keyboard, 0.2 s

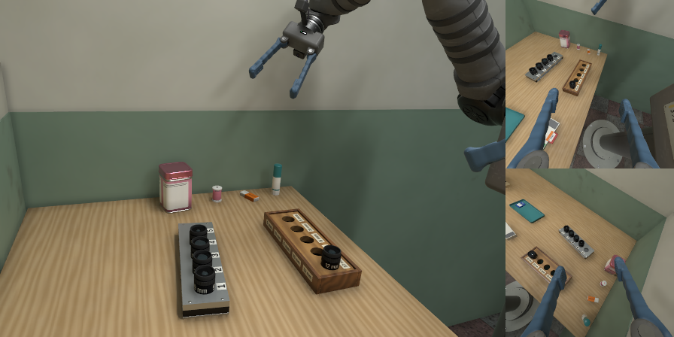R 59 112 916, -50 71 -51, -86 -30 42, 100. L 374 144 517, -42 63 66, 85 0 53, 124. Camera 471, 2 35 94, 100 -7 0

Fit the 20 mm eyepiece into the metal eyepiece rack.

R> a13 f16 s31 i2 q1 l3
